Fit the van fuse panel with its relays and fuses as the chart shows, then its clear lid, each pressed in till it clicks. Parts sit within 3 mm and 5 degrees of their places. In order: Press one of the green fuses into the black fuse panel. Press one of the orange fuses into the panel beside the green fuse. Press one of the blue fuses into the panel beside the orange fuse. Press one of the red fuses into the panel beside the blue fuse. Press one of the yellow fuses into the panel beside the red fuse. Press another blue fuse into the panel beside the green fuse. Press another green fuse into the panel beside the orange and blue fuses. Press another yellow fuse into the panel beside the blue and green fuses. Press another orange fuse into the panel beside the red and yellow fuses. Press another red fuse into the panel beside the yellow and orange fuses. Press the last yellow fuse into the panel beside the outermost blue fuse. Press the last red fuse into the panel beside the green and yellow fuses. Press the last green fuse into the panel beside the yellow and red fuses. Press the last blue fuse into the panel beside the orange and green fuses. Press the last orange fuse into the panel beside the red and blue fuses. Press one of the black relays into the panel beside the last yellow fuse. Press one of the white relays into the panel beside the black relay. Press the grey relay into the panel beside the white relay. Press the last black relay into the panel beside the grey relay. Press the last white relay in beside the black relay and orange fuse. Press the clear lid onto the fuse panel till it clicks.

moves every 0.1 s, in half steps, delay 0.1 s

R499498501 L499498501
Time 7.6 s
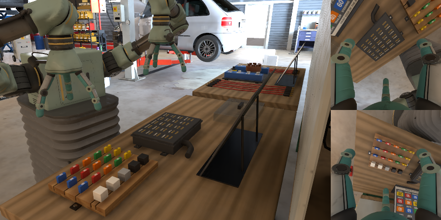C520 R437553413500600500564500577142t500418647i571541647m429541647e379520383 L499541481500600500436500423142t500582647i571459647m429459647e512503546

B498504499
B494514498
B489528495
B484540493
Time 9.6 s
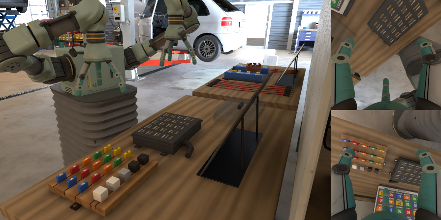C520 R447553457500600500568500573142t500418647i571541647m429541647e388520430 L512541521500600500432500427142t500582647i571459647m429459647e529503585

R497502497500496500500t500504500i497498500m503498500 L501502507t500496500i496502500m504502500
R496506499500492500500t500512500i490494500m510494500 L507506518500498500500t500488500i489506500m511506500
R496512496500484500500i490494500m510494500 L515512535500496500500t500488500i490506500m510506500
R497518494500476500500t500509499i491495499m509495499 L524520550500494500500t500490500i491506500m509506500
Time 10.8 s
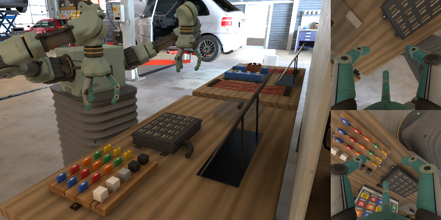C520 R446565451500600500527500596080t500446647i539522647m461522647e382526427 L527554545499600500440500420081t500554647i540477647m460477647e534515612

R493538482500454500500t500509500i489494500m511494500 L545540585501490499500t500492500
R492538483499454499500t500511500i489494500m511494500 L545540585501490499500t500498500i493504499m507504499
R492538483499452499500t500512500i489494500m511494500 L545540585501490499500t500484497i477513493m523513493
R492538483500452500500t500512500i489494500m511494500 L545538585500492500500t500497499i497502499m503502499
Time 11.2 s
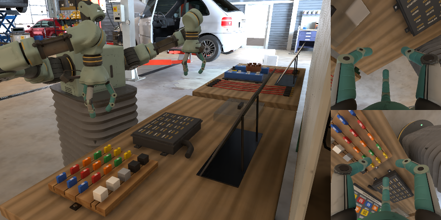C520 R445571448500600500502500600052t500459647i526515647m474515647e380528426 L534560558500600500444500417061t500544647i531482645m469482645e533521625

R493538484500454500500t500512500i495497500m505497500 L545540585500492500500t500499500i507496501m493496501
R494540483500454500500t500512500i495497500m505497500 L545540585500492500500
R494540483500454500500t500512500i497498500m503498500 L542538579501490499500
R494540483500454500500t500504498i492495497m508495497 L538534575501492499500
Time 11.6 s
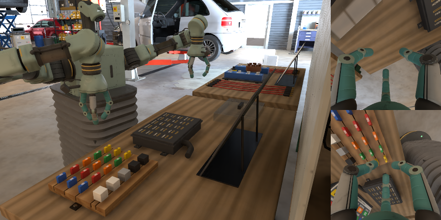C520 R444577445500600500477500597030t500475647i519511647m481511647e378531426 L542567571499600500448500415070t500543646i537479646m463479646e530528637

R493540484500454500500t500516493i477487487m523487487 L532530564501492499500
R493540484499454499500t500504499i496497498m504497498 L528524554
R493540484499454499500t500512496i489494494m511494494 L521518541500496500500
R494540486500452500500t500495504i511507506m489507506 L514510528500496500500
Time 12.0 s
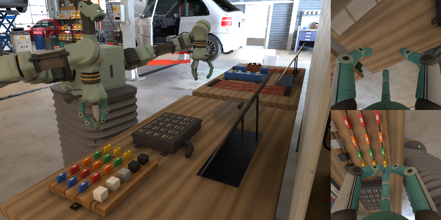C520 R443584443500600500454500589005t500485643i507504642m493504642e376534425 L547571579500600500451500413071t500543646i537478646m463478646e527533644

R493540487500452500500i510506505m490506505 L507506518
R494540489500452500500
R494540489501454499500t500498501
R494540489501454499500
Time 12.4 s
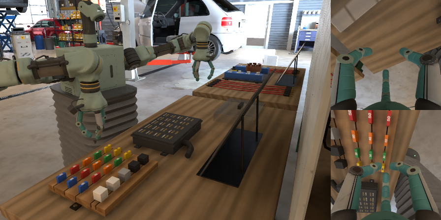C520 R443590441500600500433500574023t500480647i517509646m483509646e375536425 L548572582499600500452500412071t500543646i537478646m463478646e526535645

R494540491500456500500
R496536493499460499500
R496532496499464499500
R496526499500470500500
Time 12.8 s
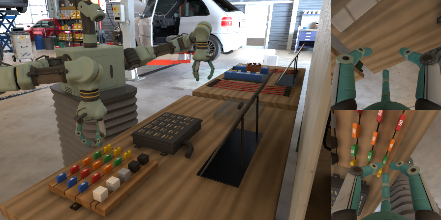C520 R443597439500600500418500558024t500480647i517510647m483510647e374539425 L548572582500600500452500412071t500543646i537478646m463478646e526535645

R497520500500478500500
R499512501500484500500
R499506501
hold
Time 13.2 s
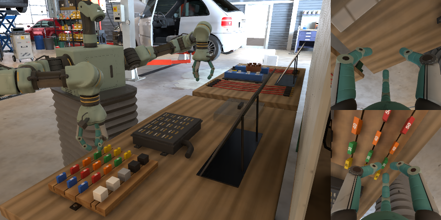C520 R443599439500600500413500549024t500480647i517510647m483510647e374540425 L548572582500600500452500412071t500543646i537478646m463478646e526535645

hold
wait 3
L496494501
R496496501
hold
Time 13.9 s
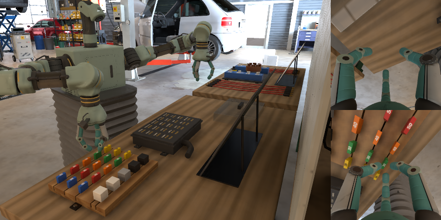C520 R443600439500600500412500548024t500480647i517510647m483510647e374540425 L548572582500600500452500412071t500543646i537478646m463478646e526534645

hold
hold
hold
R500512500
R501526499
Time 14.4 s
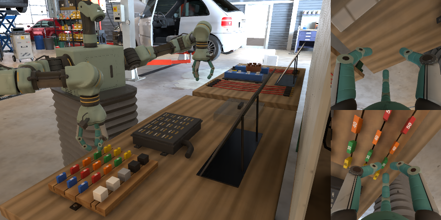C520 R442600440500600500413500548024t500480647i517510647m483510647e374540425 L548572582500600500452500412071t500543646i537478646m463478646e526534645

R501536499
R500536500t500505500i496498500m504498500
R497528500
R497518500t500505500i495498500m505498500
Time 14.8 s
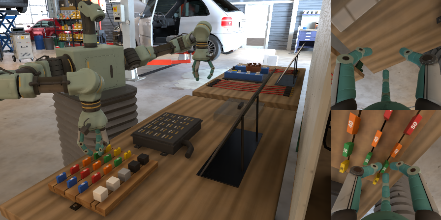C520 R443605439500600500413500548018t500484647i515508647m485508647e374543424 L548572582500600500452500412071t500543646i537478646m463478646e526534645

Rt500505500i495498500m505497500
Rt500501500i495497500m505497500
Rt500508496i491494495m509494495
Rt500523485i474483478m526484478
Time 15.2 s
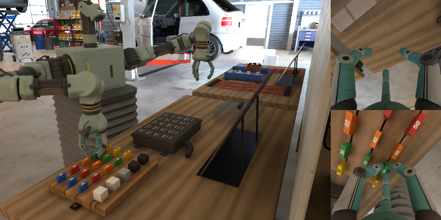C520 R443606439500600500413500548010t500485647i510507647m490507647e374544424 L548572582500600500452500412071t500543646i537478646m463478646e526534645

Rt500536473i463477460m537477460
Rt500538468i465476458m535476458
Rt500537470i465476457m535476457
R499496501t500536471m535476458
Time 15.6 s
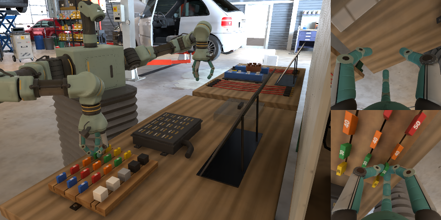C520 R443606439500600500413500548003t500488645i505507643m495507643e374544424 L548572582500600500452500412071t500543646i537478646m463478646e526534645

R499486501
R499470501
R500442503
R504420510
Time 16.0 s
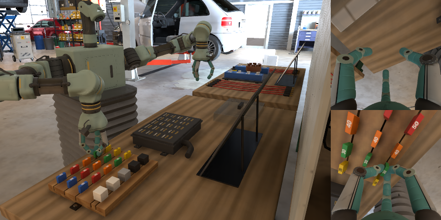C520 R443603439500600500413500548003t500488645i505507643m495507643e374542424 L548572582500600500452500412071t500543646i537478646m463478646e526534645

R520410534
R539414562
R559434591
R572458609
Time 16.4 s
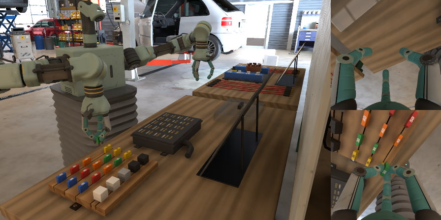C520 R448590446500600500412500548003t500488645i505507643m495507643e381535425 L548572582500600500452500412071t500543646i537478646m463478646e526534645

R579478619
R580490623
R582494625
R582496625
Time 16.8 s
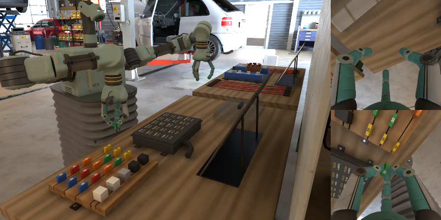C520 R461588465499600500412500548003t500488645i505507643m495507643e401533429 L548572582500600500452500412071t500543646i537478646m463478646e526534645

R582496625
R582496625
R582496625
R582494625
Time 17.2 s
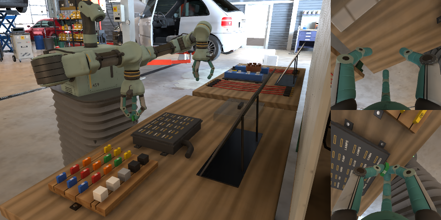C520 R474588483499600500412500548003t500488645i505507643m495507643e422533437 L548572582500600500452500412071t500543646i537478646m463478646e526534645

R582496625
R582494625
R582496625
R580496623
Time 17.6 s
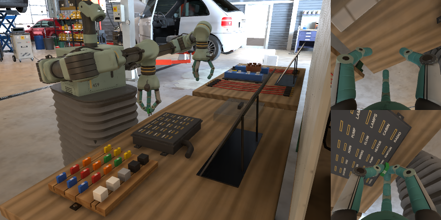C520 R488587502499600500413499548003t500488645i505507643m495507643e440532451 L548572582500600500452500412071t500543646i537478646m463478646e526534645

R574500618
R567506608
R553522585
R538536561
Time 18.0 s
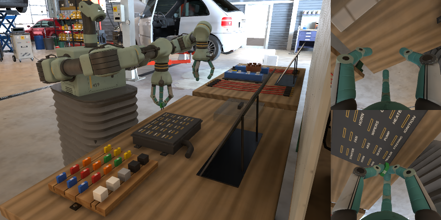C520 R499588519499600500412499548003t500488645i505507643m495507643e453532467 L548572582500600500452500412071t500543646i537478646m463478646e526534645

R521542535
R510536518 L496496499
R501524507
hold
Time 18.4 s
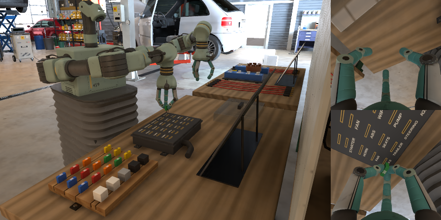C520 R503594524499600500413499549003t500488645i505507643m495507643e456537471 L548572582500600500452500412071t500543646i537478646m463478646e526534645

hold
hold
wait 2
R497500497
R496502496
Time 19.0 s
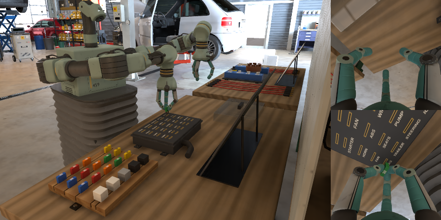C520 R503595524500600500413500548003t500488645i505507643m495507643e456537471 L548572582500600500452500412071t500543646i537478646m463478646e526534645

R496506496500502500500
R497510497
R499512499
R497512500
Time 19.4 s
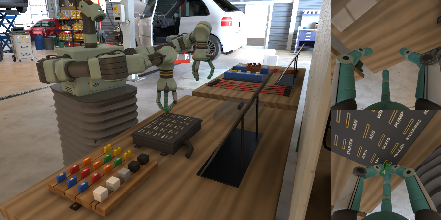C520 R503597523500600500413500549003t500488645i505507643m495507643e456538470 L548572582500600500452500412071t500543646i537478646m463478646e526534645

R497512500
R497512500
R497514500
R497516500
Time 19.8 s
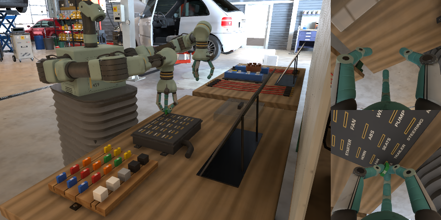C520 R503598523500600500413500549003t500489645i505507643m495507643e456539470 L548572582500600500452500412071t500543646i537478646m463478646e526534645

R497516500
R497516500
R497520500
R497522500t500535472
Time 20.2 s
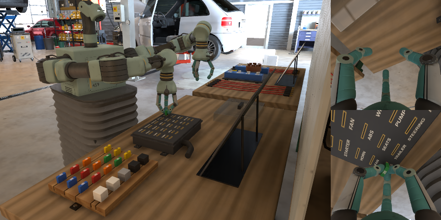C520 R503599523500600500413500549003t500489645i505507643m495507643e456540470 L548572582500600500452500412071t500543646i537478646m463478646e526534645

hold
R496514499
hold
Ri465476458
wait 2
R496506499t500520488i479485482m521485482
R496498499t500499500i499500500m501500500
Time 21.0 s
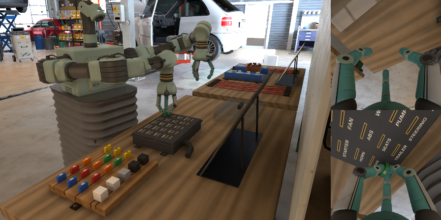C520 R503600523500600500413500549003t500489645i505507643m495507643e456541470 L548572582500600500452500412071t500543646i537478646m463478646e526534645

Rt500499500i501501500m499501500
R497498500t500498500i502501500m498501500
R497496500t500498499i502501499m498501499
R497492500t500498500
